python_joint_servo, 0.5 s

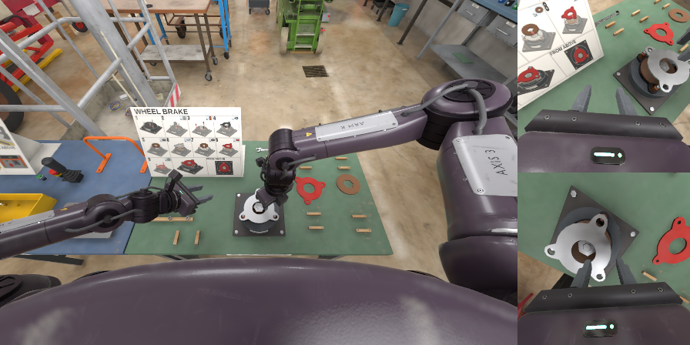R joints 92 22 -113 111 -66 -8 -39, 376 -43 117, 3 4 -100, 59 -81 -1, 45. L joints 37 85 -80 128 -8 -15 -118, 408 195 131, 53 -47 -70, -68 -73 -2, 46. Torso joints 888. Base. Head 0 57. Camera 125 3 706, 54 0 -84, 0 -100 0
right.servo_j([1.602, 0.383, -1.980, 1.939, -1.147, -0.142, -0.678])
right.gripper.move(0.045)
left.servo_j([0.637, 1.488, -1.400, 2.242, -0.147, -0.253, -2.060])
left.gripper.move(0.046)
torso.move(0.888)
base.move(0.000, 0.000, 0.000)
head.move(-0.001, 0.999)

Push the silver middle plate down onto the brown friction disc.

right.servo_j([1.611, 0.587, -2.077, 2.189, -0.977, -0.341, -1.011])
left.servo_j([0.815, 1.193, -1.367, 2.301, -0.796, -0.536, -1.766])
torso.move(0.890)
